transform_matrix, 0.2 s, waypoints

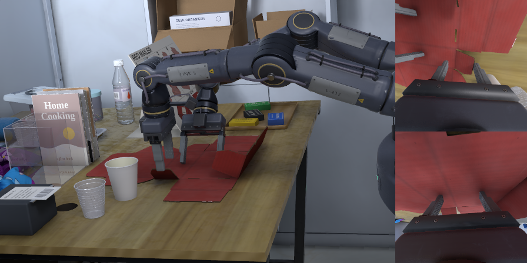R 628 6 768, 1 58 -81, -100 3 0, 89. L 681 138 811, 0 -11 -99, 2 99 -11, 62. Base. Camera 160 1603 1296, 27 -93 -26, -96 -25 -10
right matrix: -0.028 -1.000 0.014 0.628 -0.813 0.031 0.581 0.006 -0.582 0.005 -0.813 0.768; gripper: 0.089
left matrix: -1.000 0.021 0.004 0.681 0.020 0.993 -0.113 0.138 -0.006 -0.113 -0.994 0.811; gripper: 0.062
base: 0.000 0.000 0.000

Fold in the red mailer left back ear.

right matrix: -0.040 -0.999 -0.009 0.627 -0.817 0.028 0.576 0.007 -0.575 0.031 -0.818 0.755; gripper: 0.090
left matrix: -1.000 0.027 -0.010 0.680 0.029 0.972 -0.234 0.115 0.004 -0.234 -0.972 0.823; gripper: 0.060
